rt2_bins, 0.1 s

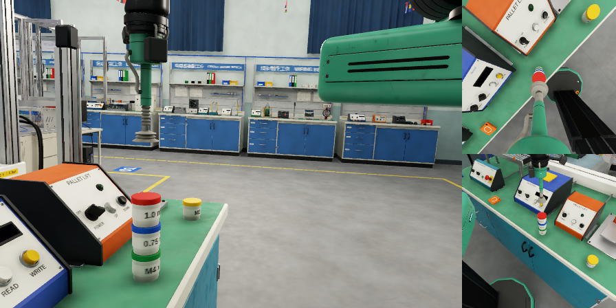R 390 320 246, 0 0 -100, 1 -100 0, 40. Camera -175 566 320, 79 -60 -15, -60 -80 4

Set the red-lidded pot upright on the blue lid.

0 128 128 130 128 128 128 0
